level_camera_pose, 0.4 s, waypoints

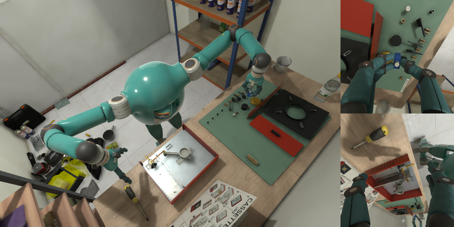R -307 771 240, 25 97 7, -33 1 94, 126, tips 0 -75 145, 12 74 147, -12 74 147. L 355 844 659, 0 100 1, -81 0 59, 9, tips 0 13 145, 12 -13 147, -12 -13 146. Base. Camera 972, -11 83 54, 99 13 0
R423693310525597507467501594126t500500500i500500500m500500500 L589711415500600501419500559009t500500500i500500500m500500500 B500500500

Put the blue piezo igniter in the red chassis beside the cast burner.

L563706389500600501423500563000t500484492i500513494m500511496
